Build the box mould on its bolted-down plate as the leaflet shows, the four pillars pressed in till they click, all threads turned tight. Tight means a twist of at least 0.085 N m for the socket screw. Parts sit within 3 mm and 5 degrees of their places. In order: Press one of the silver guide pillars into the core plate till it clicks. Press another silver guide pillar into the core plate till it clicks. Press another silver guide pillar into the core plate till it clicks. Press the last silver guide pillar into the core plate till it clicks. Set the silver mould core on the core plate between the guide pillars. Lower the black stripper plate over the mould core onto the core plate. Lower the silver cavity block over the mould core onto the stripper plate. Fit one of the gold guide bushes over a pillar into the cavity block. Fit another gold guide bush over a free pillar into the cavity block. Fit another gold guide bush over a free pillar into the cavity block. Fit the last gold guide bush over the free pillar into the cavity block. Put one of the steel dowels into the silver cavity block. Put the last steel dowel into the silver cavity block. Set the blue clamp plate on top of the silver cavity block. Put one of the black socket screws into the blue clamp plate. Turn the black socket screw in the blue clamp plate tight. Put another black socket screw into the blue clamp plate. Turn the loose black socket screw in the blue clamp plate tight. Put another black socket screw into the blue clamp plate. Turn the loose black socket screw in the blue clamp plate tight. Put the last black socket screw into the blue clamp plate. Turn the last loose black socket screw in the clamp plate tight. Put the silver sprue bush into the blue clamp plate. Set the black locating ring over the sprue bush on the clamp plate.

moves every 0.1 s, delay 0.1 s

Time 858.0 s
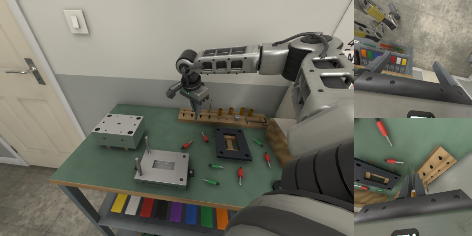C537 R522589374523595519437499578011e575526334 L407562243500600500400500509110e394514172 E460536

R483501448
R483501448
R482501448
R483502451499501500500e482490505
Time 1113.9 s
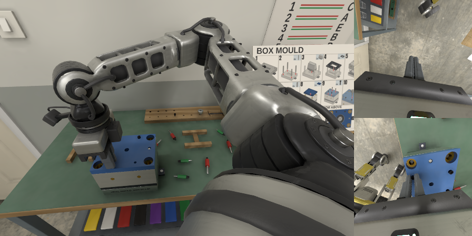C537 R461584307500600499491501600009e521520347 L407563218500600500519500402000e406529149 E446536

R499499501500548500500e500493498
R500499501500548500500
R500499501501548500500
R500499501501548500500
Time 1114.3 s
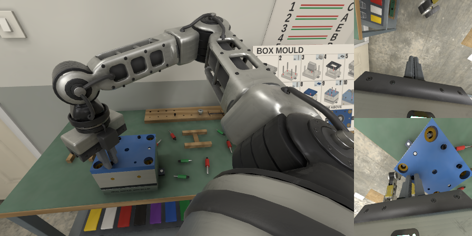C537 R461584307500600499557500583009e521518346 L407563218500600500519500402000e406529149 E446536

R500499501500548500500e501493498
R501499501500548500500
R501499501500548500500
R501499501500544499500
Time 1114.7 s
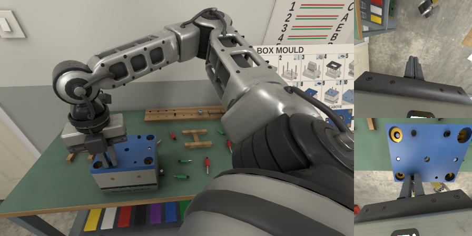C537 R461584307499600500596501526008e521516346 L407563218500600500519500402000e406529149 E446536

R501499500500528499500
R501499500500511500500
R501499500500502500500
hold
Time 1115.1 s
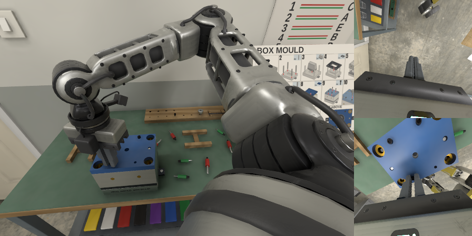C537 R461584307500600500599500485009e521515345 L407563218500600500519500402000e406529149 E446536

R501499500500500499516
hold
hold
hold
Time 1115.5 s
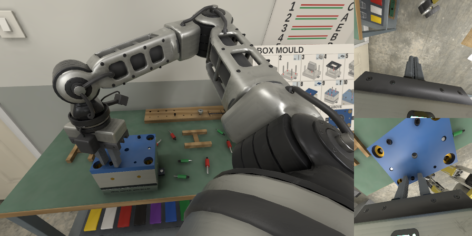C537 R461583308500600500599500484025e521515345 L407563218500600500519500402000e406529149 E446536

R500499500
R500495500
R500488500500501501500
R501476503500507500500
R505468509500513500500e513485496
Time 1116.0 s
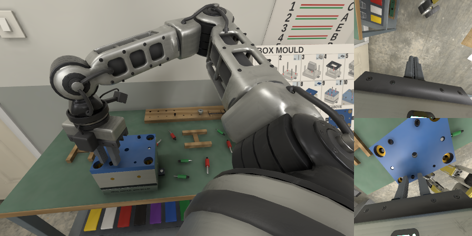C537 R461581308500600500599500483025e522514345 L407563218500600500519500402000e406529149 E446536

R511476525500518500500e526493500
R518491541500521500500
R521506549500521500500
R521514549500519500500
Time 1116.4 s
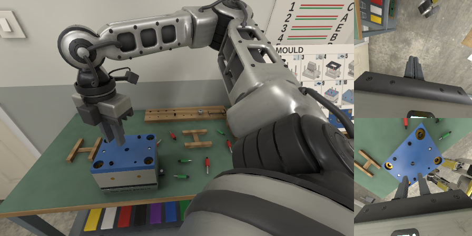C537 R465572318500600500592500460025e532512346 L407563218500600500519500402000e406529149 E446536

R522517549500517499500
R522517549501517499500
R522517549501517500500
R521518549500517500500e522512498
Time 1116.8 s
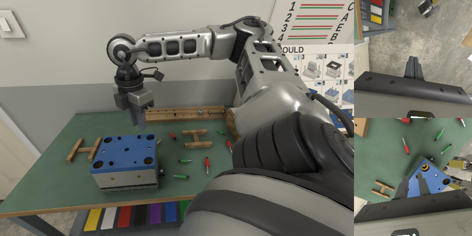C537 R474578339500600500577500437025e546521347 L407563218500600500519500402000e406529149 E446536

R521517549500517500500
R521516549501517500500
R522517549501517499500
R521517549501517499500
